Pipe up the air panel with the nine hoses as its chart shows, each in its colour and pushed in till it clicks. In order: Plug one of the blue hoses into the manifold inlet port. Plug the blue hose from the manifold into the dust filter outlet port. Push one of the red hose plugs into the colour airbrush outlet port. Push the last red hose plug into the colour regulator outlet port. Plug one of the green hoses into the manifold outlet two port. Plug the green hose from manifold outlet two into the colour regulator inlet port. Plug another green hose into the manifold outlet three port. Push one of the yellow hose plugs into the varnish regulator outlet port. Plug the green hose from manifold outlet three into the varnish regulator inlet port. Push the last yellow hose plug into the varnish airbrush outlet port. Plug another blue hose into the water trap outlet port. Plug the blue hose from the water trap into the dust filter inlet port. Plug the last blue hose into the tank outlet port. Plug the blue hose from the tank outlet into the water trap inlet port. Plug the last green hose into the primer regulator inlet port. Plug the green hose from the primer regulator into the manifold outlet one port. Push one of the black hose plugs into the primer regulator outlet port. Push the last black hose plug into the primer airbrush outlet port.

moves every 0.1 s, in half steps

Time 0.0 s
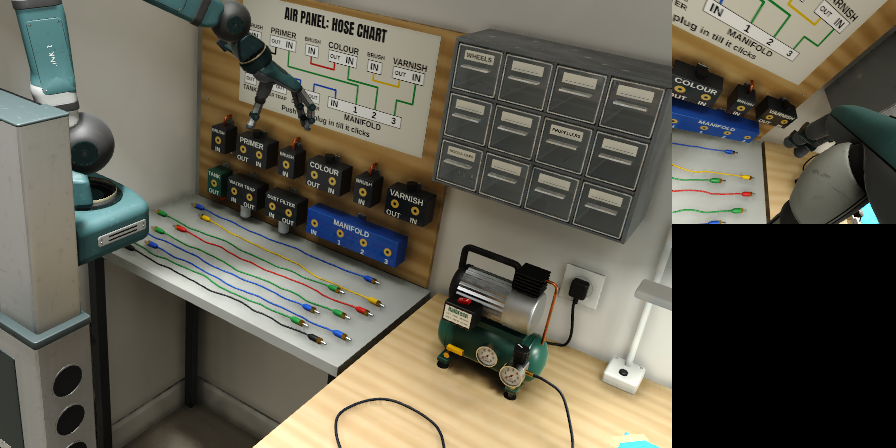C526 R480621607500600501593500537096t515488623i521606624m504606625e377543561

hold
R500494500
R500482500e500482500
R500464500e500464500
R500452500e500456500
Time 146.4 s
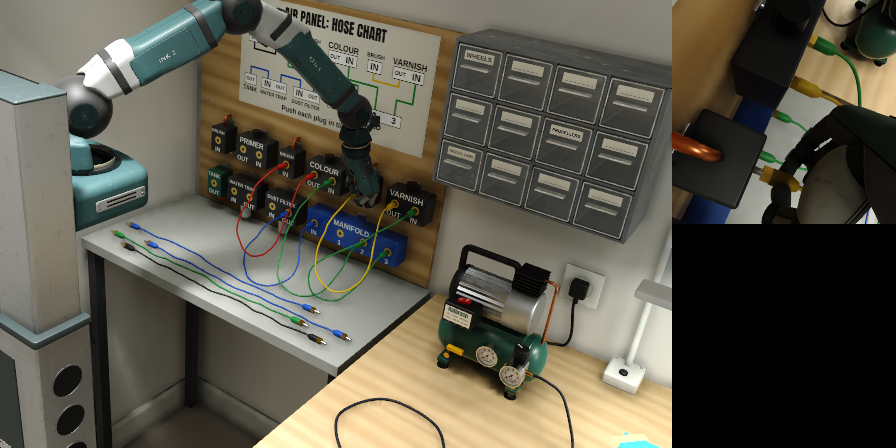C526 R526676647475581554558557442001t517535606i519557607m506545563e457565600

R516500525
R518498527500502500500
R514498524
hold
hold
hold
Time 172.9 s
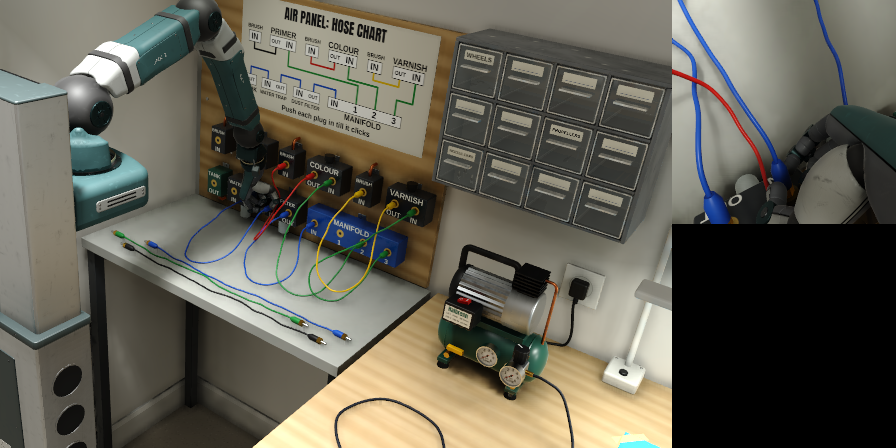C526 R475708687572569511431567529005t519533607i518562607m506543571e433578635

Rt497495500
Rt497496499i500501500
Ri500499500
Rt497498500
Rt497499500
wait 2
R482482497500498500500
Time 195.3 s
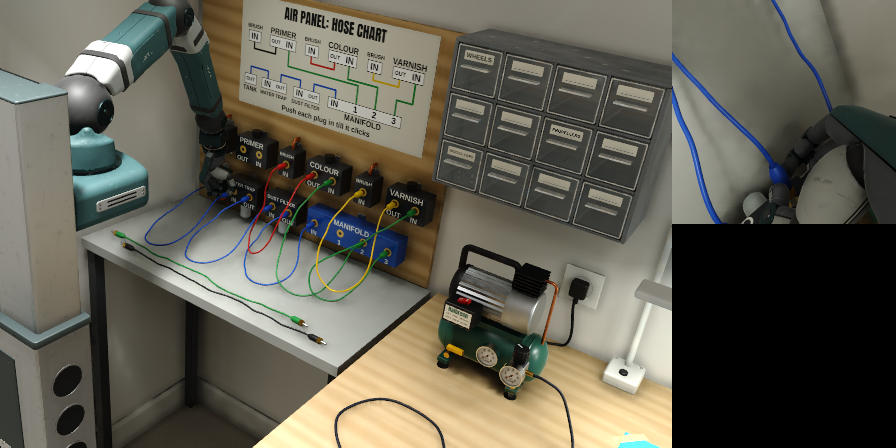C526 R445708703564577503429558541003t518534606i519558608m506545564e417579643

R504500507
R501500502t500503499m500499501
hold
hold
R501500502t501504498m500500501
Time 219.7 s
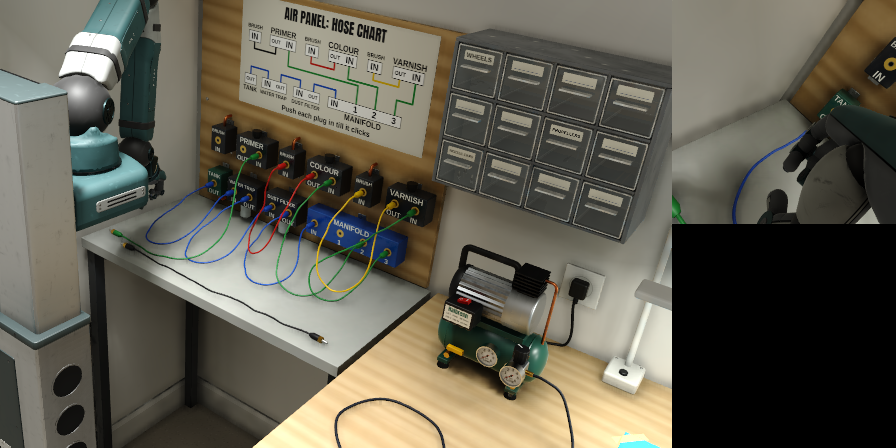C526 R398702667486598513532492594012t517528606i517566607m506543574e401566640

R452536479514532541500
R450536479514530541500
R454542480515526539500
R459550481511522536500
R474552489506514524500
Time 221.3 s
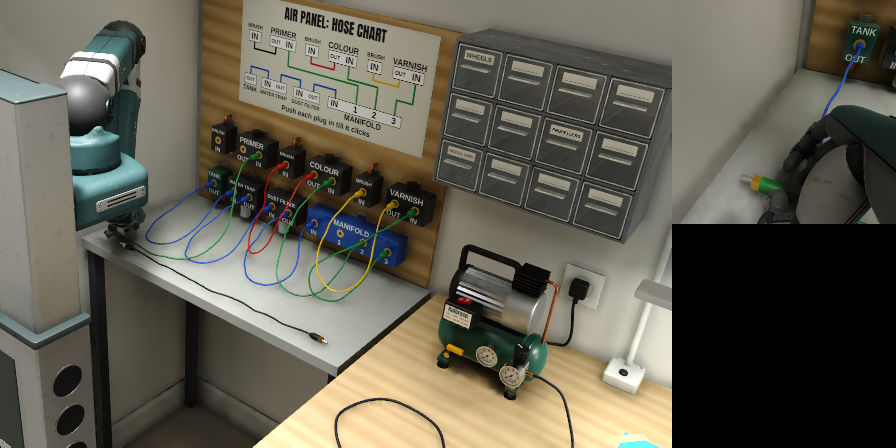C526 R379725667453582533557500582012t517528606i517566607m506543574e389599652

R490526514
R497522505
R500514500
R500504498
hold
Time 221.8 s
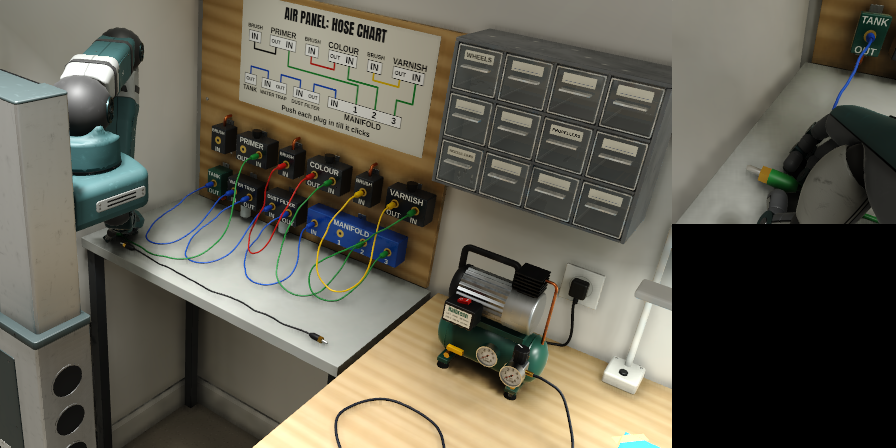C526 R378728668453582533557500582012t517528606i517566607m506543574e388603652

Rt500505500i500496500
hold
Ri500495500
Ri500495500
hold
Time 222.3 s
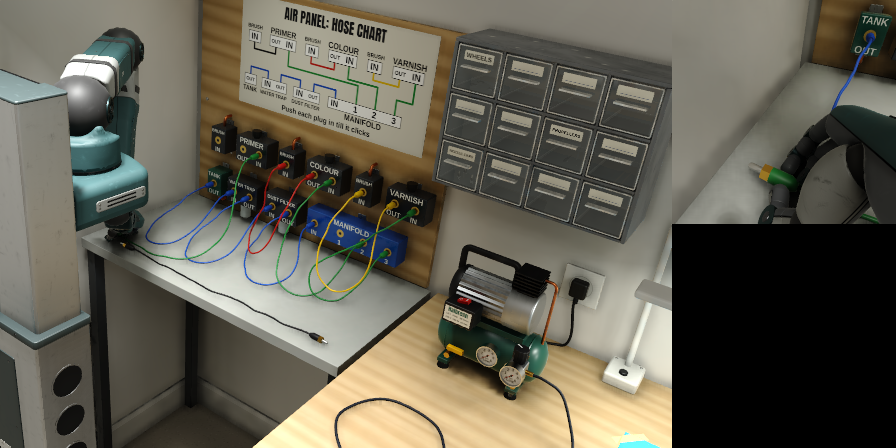C526 R378728668453582533557500582004t517533606i518560608m506543574e388603652

Rt500497500i500495500
Rt500499500i500498500
Rt501503499i501496498m500500498
Rt501508497i501494496m500500497
Rt501508497i501493496m500500497
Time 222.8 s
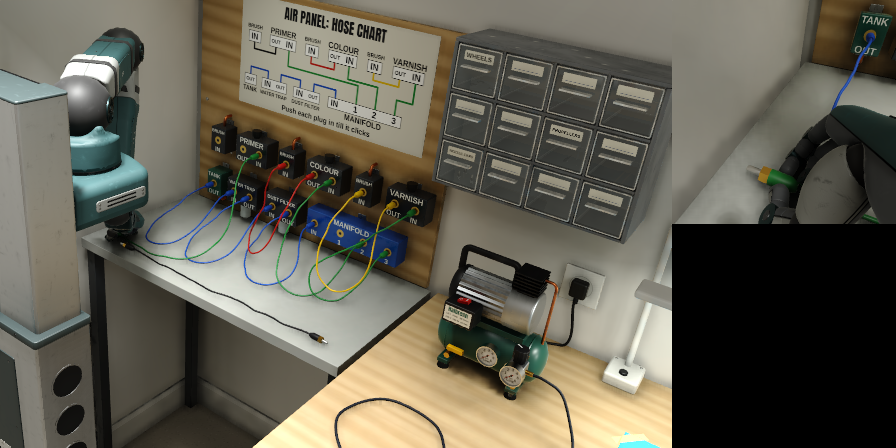C526 R378728668453582533557500582003t518533606i518558607m507543573e388603652

Rt501505498i501496498m500500497
Rt500502499i500497499m500500497
Rm500500497
Rm500500497
Rm500500497
R502482500498500500500
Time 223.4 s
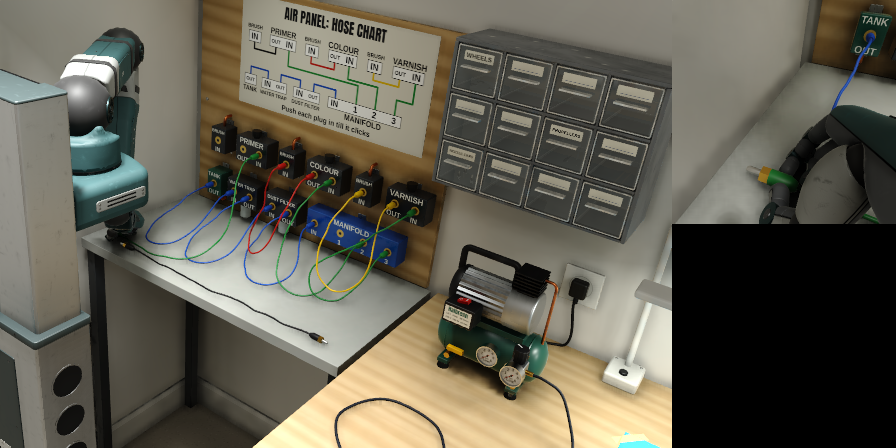C526 R378728668453582533557500582002t518534606i518558608m507544567e388603652

R505450497498502500500
R522430487493508502500
R550428476484518504500t500503499m500501499
R573438465478528507500i501496498m500501498
R589450457473536510500t500504498i501495497
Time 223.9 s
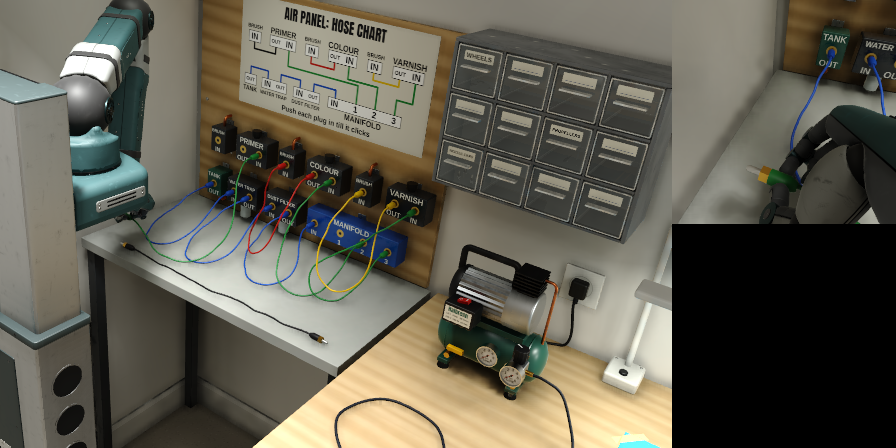C526 R388712663454584530567510574003t518534606i518558608m507544565e396582648

R599458453470542513500t500505497i501494497m500501498
R603460452470546513500t501506497
R606464449474548514500i501493497
R607468447478550513500
R609472445484550513500
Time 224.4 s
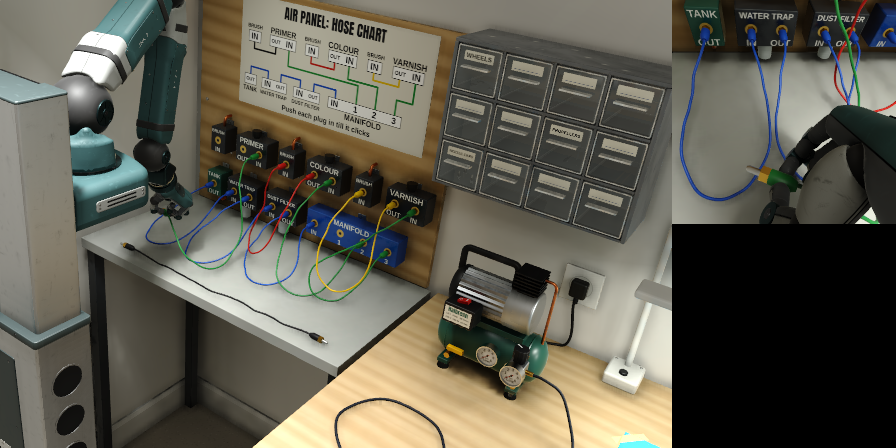C526 R412702651455585528586533539002t518534606i518558608m507545563e418561633

R613478444489550510500
R616484443494552507500
R614488442499552506500
R614492442504550501500
R614498442507550498500
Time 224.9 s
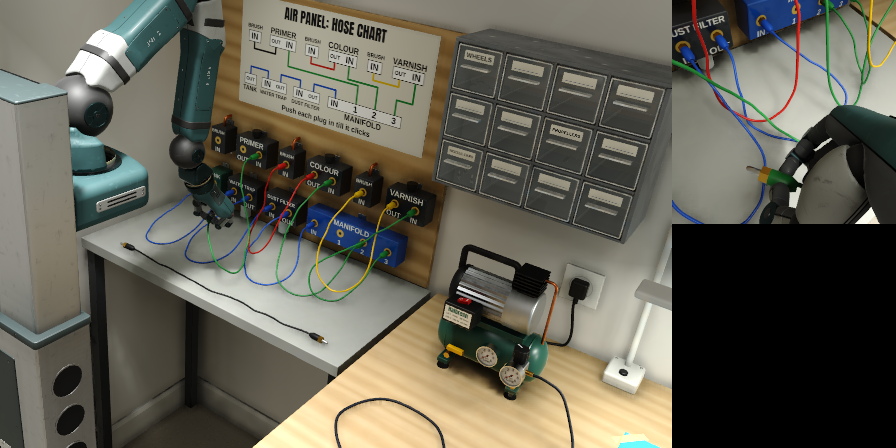C526 R444697636467583546590542490002t518534606i518557608m507545563e437555615

R614500440509548496500
R612500440509546496500
R612500442509544496500
R612500442508540494500
R612504456507536496500
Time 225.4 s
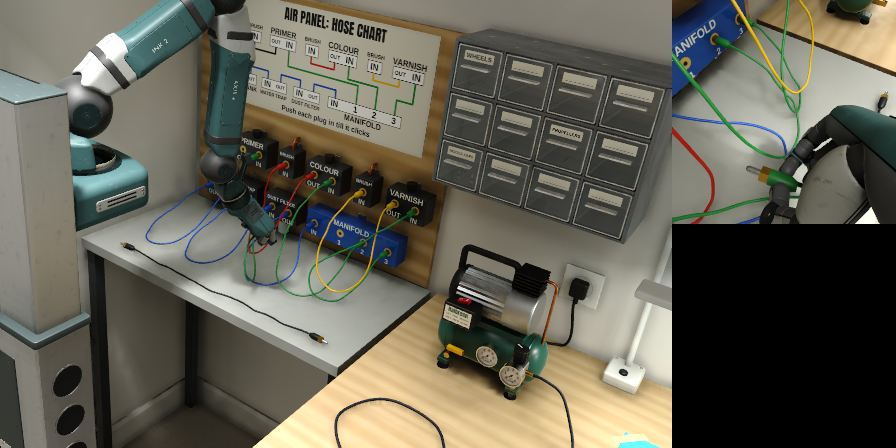C526 R474696623492579561580542457002t518534606i518557608m507545563e451557600

R613512479507530498500
R602522514506518501500
R588532551503506505500
R578536576502500509500
R572536582502500509500
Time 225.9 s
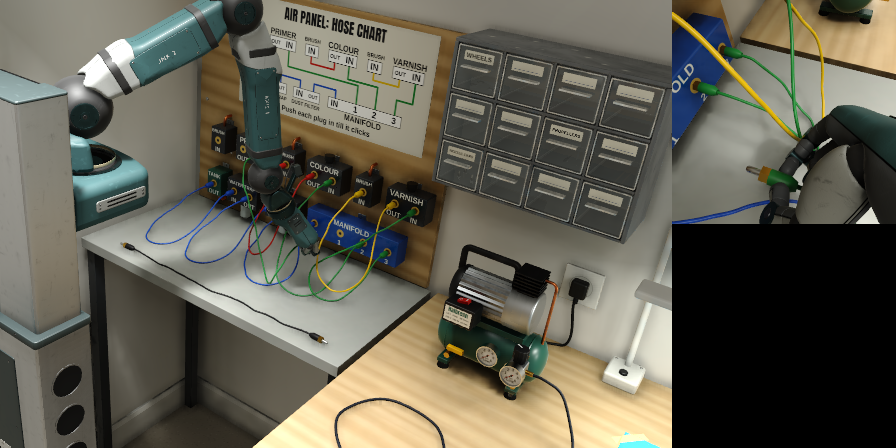C526 R500703632498576565572547448002t518534606i518557608m507545563e458566600

R563530576500500506500t500507497i501493496
R552522563501498504500
R540512552
R532506543500496500500
R523504531
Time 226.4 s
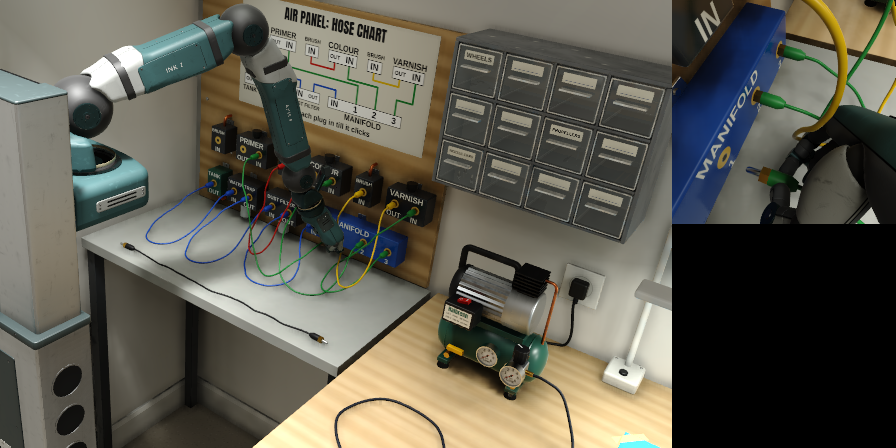C526 R513708649494575566571550450002t517534606i518557608m507545563e460577607

R511502513
R503498503t501506498i501494497
Rt501504499i501496498
Rt501503499i501496499
Rm500499501
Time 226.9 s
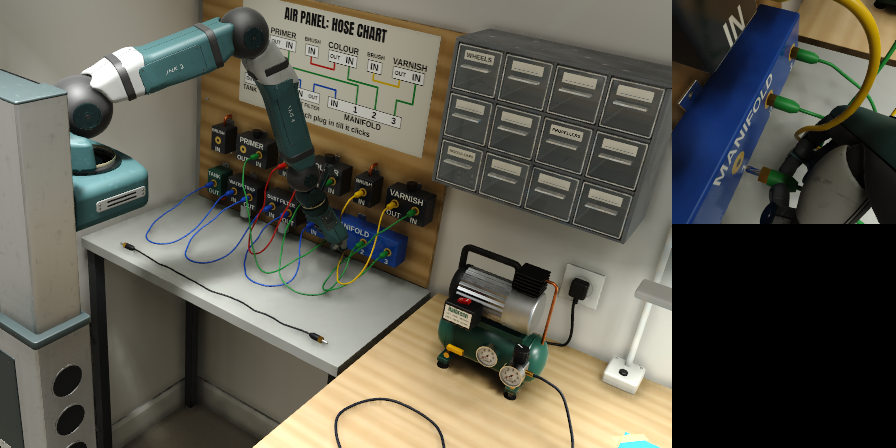C526 R514709651493575566571550450003t517534606i518558608m507545563e460578608

R503500503502504499500
R506500508506508500500m500499502
R508500510504506499500
R506500510502502500500
R504500507
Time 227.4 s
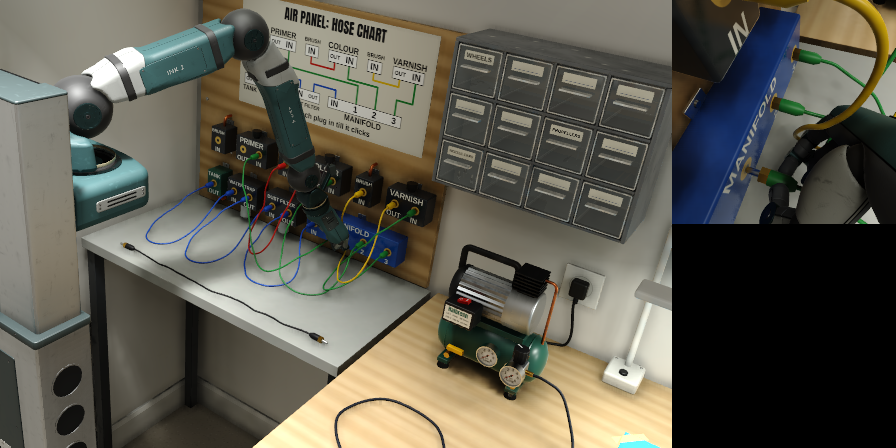C526 R516709653496573568569551449002t518534606i519558609m507544565e460579609

hold
hold
R501498502
R503498503498498501500t501506497i501493496
R503498503497498503500t501510495i502490494
